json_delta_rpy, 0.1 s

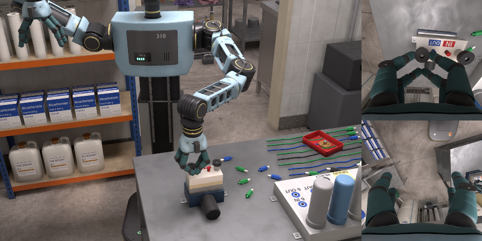R 363 -331 489, 0 0 -100, 0 100 0, 112, tips 19 -66 131, 19 66 131, -19 66 131, -19 -66 131. L 588 159 145, 0 0 -100, -32 95 0, 22, tips 18 20 130, 19 -19 131, -19 -6 127, -19 6 127. Base. Camera 1599 171 908, -86 -4 -50, -3 100 -2

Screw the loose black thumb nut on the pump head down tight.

{"left": {"position": {"x": 0.0, "y": -3.8, "z": 0.2}, "rotation": {"roll": 0.0, "pitch": 0.0, "yaw": -12.0}, "grip": 0.05, "thumb": {"thumb_x": 0.0, "thumb_y": -2.6, "thumb_z": -1.8}, "index": {"index_x": 0.0, "index_y": 3.7, "index_z": -3.2}, "middle": {"middle_x": 0.0, "middle_y": 2.7, "middle_z": -2.1}, "ring": {"ring_x": 0.0, "ring_y": -2.7, "ring_z": -2.1}}}
